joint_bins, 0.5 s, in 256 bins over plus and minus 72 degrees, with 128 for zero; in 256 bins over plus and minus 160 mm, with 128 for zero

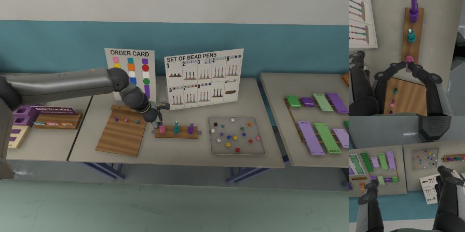R joints 2 141 -2 102 -77 50 16, 392 -502 536, 0 0 -100, 0 100 0, 126, tips 0 -75 145, 23 74 147, 0 74 147, -23 74 147. L joints 72 41 -95 109 -57 -16 150, 479 82 125, 12 -33 -94, -99 -2 -12, 2, tips 0 10 145, 23 -91 138, 0 -9 146, -23 -91 138. Torso joints 852. Base. Head 2 59. Camera 123 1 763, 52 2 -86, 4 -100 0

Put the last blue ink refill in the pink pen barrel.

128 128 128 128 128 128 128 255 128 128 128 128 128 128 128 128 128 128 128 128 128 128 128 128 128 128 128 13 128 131 128 128 128 128 128 123 129 128 128 128 128 128 128 128 128 128
